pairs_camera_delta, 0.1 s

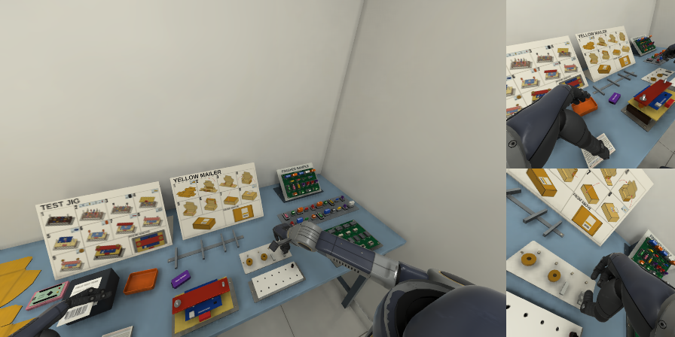R 111 320 705, -1 83 55, -35 -52 78, 12, tips 17 28 107, 17 66 108, 6 44 74, -10 40 66, -22 39 60. L -416 398 436, 53 60 60, 6 68 -73, 96, tips 15 12 123, 21 -106 124, 4 -106 125, -13 -107 122, -28 -104 102. Base. Camera 716, 0 -85 -53

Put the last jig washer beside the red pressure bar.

R: position x=+21 y=+21 z=+18 rotation rx=+0.0 ry=+0.0 rz=-0.1 thumb thumb_x=+0 thumb_y=+0 thumb_z=+0 index index_x=+0 index_y=+0 index_z=+0 middle middle_x=+0 middle_y=+0 middle_z=+0 ring ring_x=+0 ring_y=+0 ring_z=+0 little little_x=+1 little_y=+0 little_z=-1 | L: position x=+0 y=+0 z=+0 | base forward=+0 left=+0 turn_left=+0.0
